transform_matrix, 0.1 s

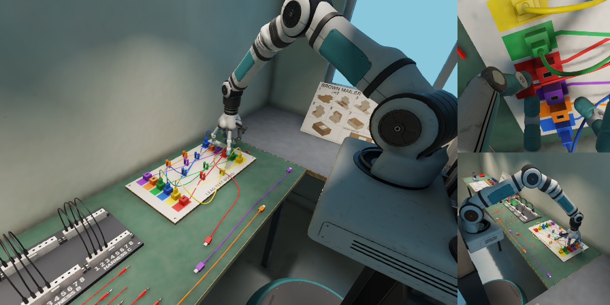R 615 -275 830, 0 0 -100, 97 22 0, 42, tips 0 -17 147, 118 -38 124, 34 46 146, -9 10 148, -111 -36 130. Base. Camera 162 532 1367, 41 -74 -54, -85 -52 7
matrix: -0.224 0.975 -0.002 0.615 0.975 0.224 0.004 -0.275 0.004 -0.001 -1.000 0.830; gripper: 0.042; thumb: 0.000 -0.017 0.147; index: 0.118 -0.038 0.124; middle: 0.034 0.046 0.146; ring: -0.009 0.010 0.148; little: -0.111 -0.036 0.130
base: 0.000 0.000 0.000

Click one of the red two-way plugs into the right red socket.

matrix: -0.224 0.975 0.002 0.615 0.975 0.224 0.003 -0.275 0.002 0.003 -1.000 0.820; gripper: 0.027; thumb: 0.000 -0.013 0.146; index: 0.119 -0.039 0.123; ring: -0.008 0.005 0.144; little: -0.111 -0.036 0.129
